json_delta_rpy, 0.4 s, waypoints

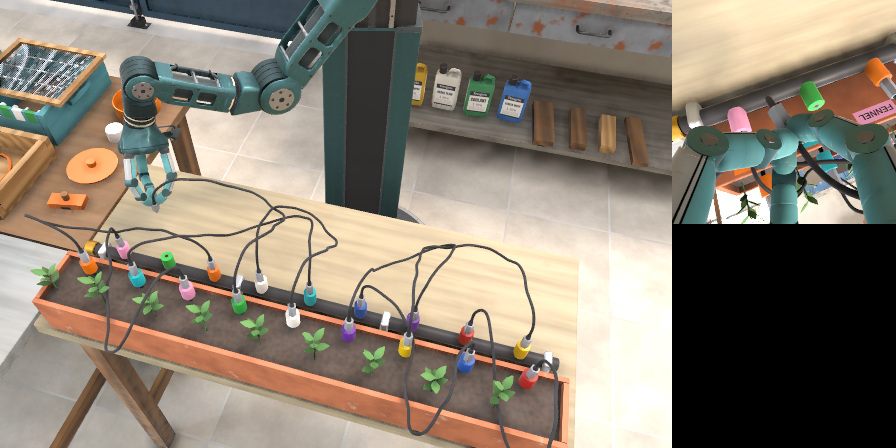R 344 -452 121, 60 10 -80, 65 53 55, 0, tips 0 2 143, 10 6 151, -10 6 151. Base. Camera 1106 -78 982, -63 0 -78, 0 100 0

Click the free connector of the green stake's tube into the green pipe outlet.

{"arm": {"position": {"x": 78.1, "y": 26.5, "z": -4.8}, "rotation": {"roll": 5.8, "pitch": -10.8, "yaw": -0.1}, "grip": 0.34, "thumb": {"thumb_x": 0.0, "thumb_y": 21.8, "thumb_z": -19.8}, "index": {"index_x": -43.0, "index_y": -25.0, "index_z": -52.0}, "middle": {"middle_x": 43.0, "middle_y": -25.0, "middle_z": -53.0}}}
